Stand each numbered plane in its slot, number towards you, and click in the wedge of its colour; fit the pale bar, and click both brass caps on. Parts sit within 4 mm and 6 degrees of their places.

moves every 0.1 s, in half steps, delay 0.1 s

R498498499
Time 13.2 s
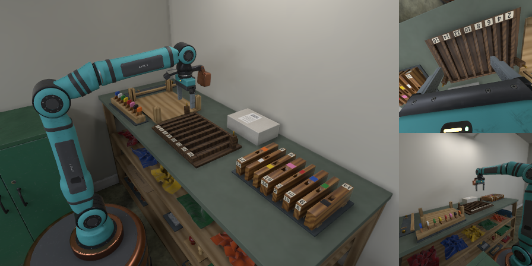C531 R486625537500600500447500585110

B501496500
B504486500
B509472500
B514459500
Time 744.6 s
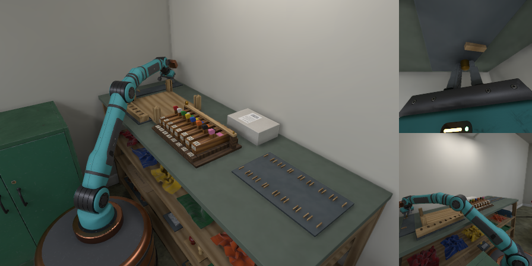C531 R446679761524583551410500543019

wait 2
R498480499
R500460496
R505430478
R514410456
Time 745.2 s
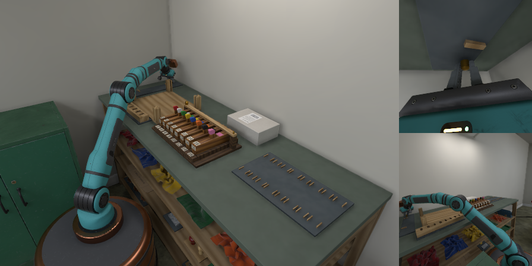C531 R446677762524583550410501543019

R527408427502500501500
R537422403
R544442386
R545456380
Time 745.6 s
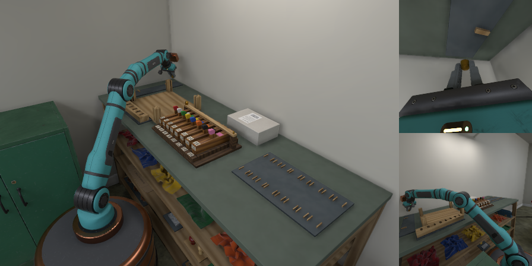C531 R449664753524583551410500543019

R548466377
R548472377
R550476373
R548480373
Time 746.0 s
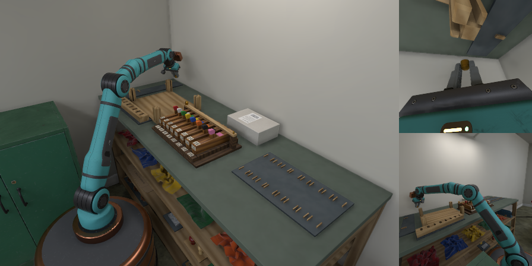C531 R459656730524582551410500543019

R548482373
R550484373
R549486375
R549488375
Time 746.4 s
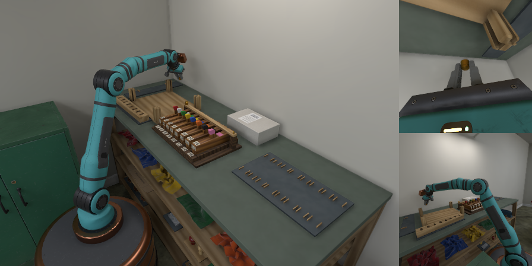C531 R468654708524582551410500543019

R550488373
R550488373
R550488373
R547488374
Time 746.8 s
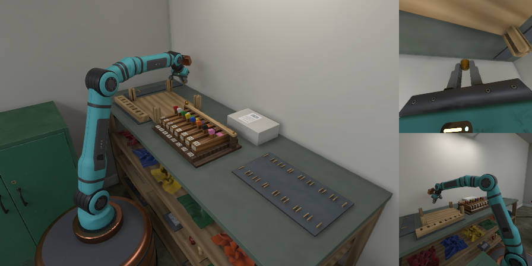C531 R477652686524582551410500543019

R548488373
R548488373
R550488373
R549488375
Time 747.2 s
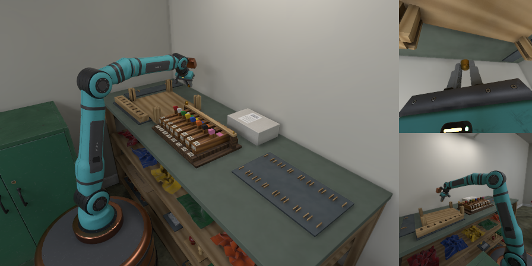C531 R486651664524582551410500543019

R550490373
R550490373
R550488373498498499500
R550488373
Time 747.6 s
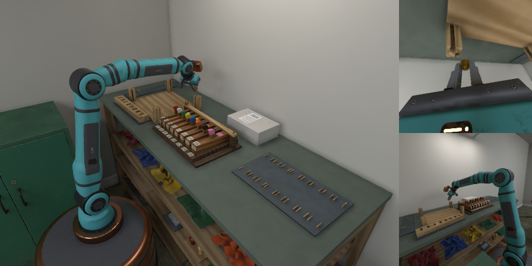C531 R495649642524582552410500543019

R550488373
R550488373
R549490375
R549488375
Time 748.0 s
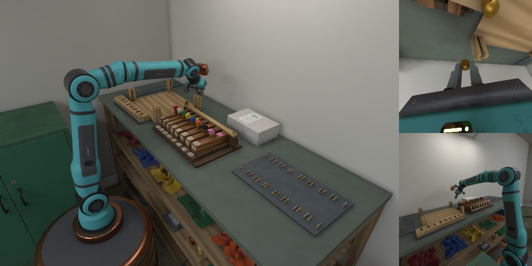C531 R505648620523583551409500542019

R549488375
R550490373
R550490373
R550490373
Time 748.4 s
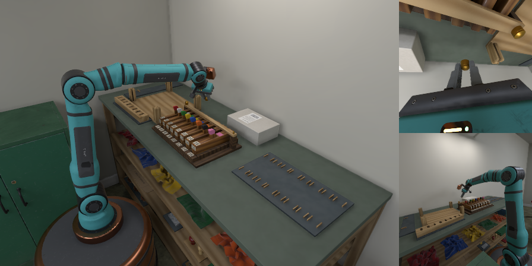C531 R514646598523583551409500542019

R548488373
R547490374500500500500
R550490373
R550492373
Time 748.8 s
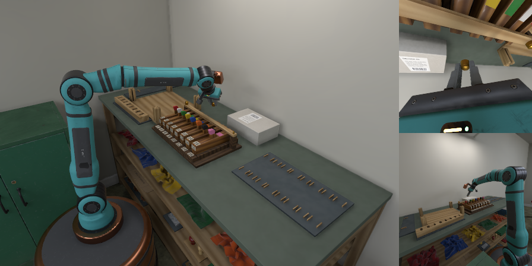C531 R523645575523582552409500542019

R550494373
R549496375
R549500375
R550502373
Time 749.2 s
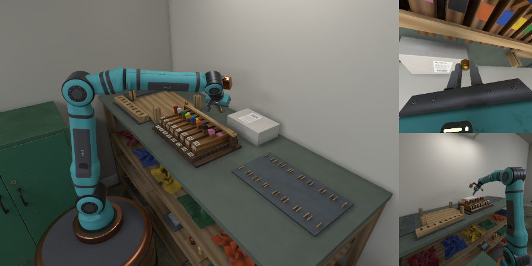C531 R532644553523582552409500542019

R548508377
R545516384
R535522413
R520524443
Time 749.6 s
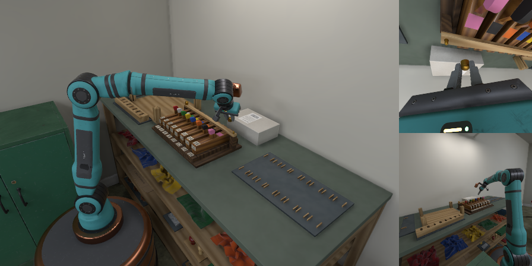C531 R541646532523582552409500542019

R509518473
hold
hold
hold
